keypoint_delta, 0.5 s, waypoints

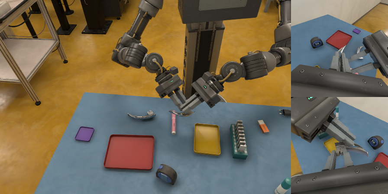R 99 677 584, 53 58 -62, -63 -22 -74, 22. L 99 647 545, -79 52 -33, -33 9 94, 8. Camera 802, -6 72 69, 100 8 0

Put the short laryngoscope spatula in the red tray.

R457515472445484441464496484 L610445563506502483515501477
